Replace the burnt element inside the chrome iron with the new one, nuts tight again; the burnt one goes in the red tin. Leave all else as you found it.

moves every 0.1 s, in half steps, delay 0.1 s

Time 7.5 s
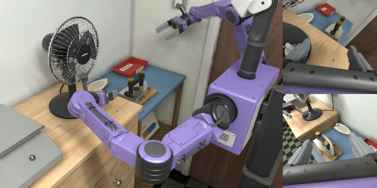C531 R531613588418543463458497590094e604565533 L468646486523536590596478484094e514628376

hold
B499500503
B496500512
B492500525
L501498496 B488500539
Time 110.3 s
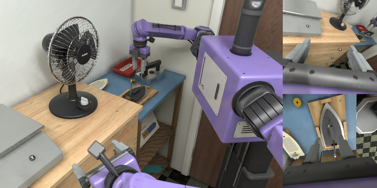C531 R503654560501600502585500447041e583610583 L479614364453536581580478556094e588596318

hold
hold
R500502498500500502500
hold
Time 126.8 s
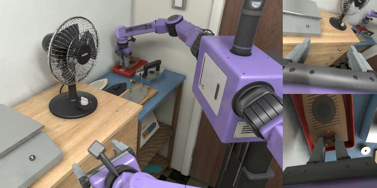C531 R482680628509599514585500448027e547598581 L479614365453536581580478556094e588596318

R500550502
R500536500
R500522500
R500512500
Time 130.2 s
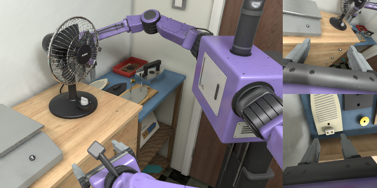C531 R438670561504600506588500453052e516589559 L478614364453536581580478556094e588596318

hold
R500512500500500500497
R500526502500500500494
R500550502
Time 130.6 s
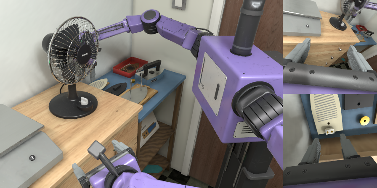C531 R438670560503600506588500453049e515589559 L479614364453536581580478556094e588596318

R500570502
R500576502e486540488
R502572500e492538491
R500556500
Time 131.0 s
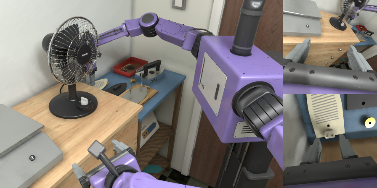C531 R438679560504600506588500453046e514593558 L479614364453536581580478556094e588596318

R502542500
R500524500
hold
R500504500
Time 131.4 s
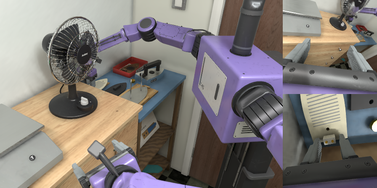C531 R438687560504600506588500453046e512597556 L479614364453536581580478556094e588596318

hold
R500502502500500500460
R500500500500500500460
R500500500500500500472
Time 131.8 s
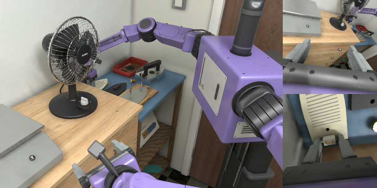C531 R438687560503600506588500453028e512598556 L479614364453536581580478556094e588596318

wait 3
R500488500
R502472500
R513446495
R530424488500502500500
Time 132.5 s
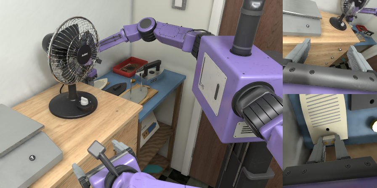C531 R438686560503600506588500453027e513597557 L478614365454536581580478556094e588596318

R557410477
R582406468500504500500
R599410461e594458576
R610416455500504498500e601478575
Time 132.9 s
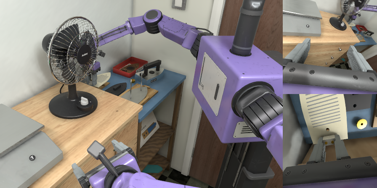C531 R444674558503600507588501452027e520588564 L478614364454536581580478556094e588596318

R615422452
R617426452500504498500
R619432449
R621436449500504498500
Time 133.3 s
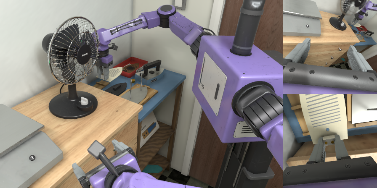C531 R461661551503600506587501451027e536586576 L479614365454536581580478556094e588596318

R623446449
R621458451
R604480458500502498500
R583500466
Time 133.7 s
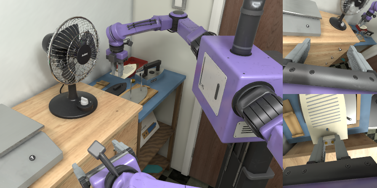C531 R480652543503600506586501449027e551594582 L479614364454536581580478556094e588596318

R555518478502502498500
R532528488
R515526495
R506516499
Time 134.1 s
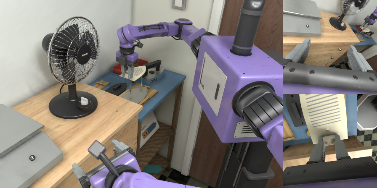C531 R490653539503600506586500448027e557603584 L479614364454536581580478556094e588596318

hold
hold
hold
R500506500
R500512500
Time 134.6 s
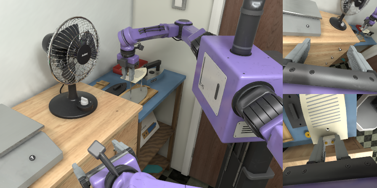C531 R491655539504600506586500448027e557603584 L479614364453536581580478556094e588596318

R500518500
R500522500
R500524500
R500524500
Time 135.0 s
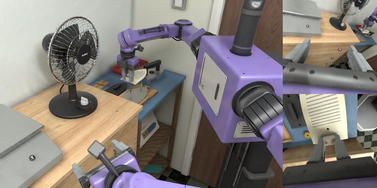C531 R491658539504600506586500448027e557604584 L479614365453536581580478556094e588596318

R500522500
R500520500
hold
hold
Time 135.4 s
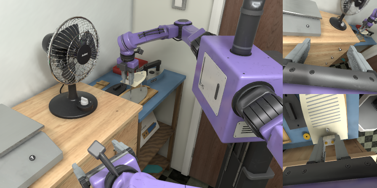C531 R491661539504600507586500448027e557603584 L479614364453536581580478556094e588596318

R500506500
hold
hold
hold
R498502500
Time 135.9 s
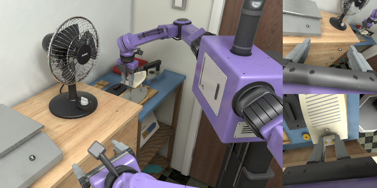C531 R491662539504600508586500448027e556602584 L479614364453536581580478556094e588596318

R498502502
hold
R501502504
R503502504
hold
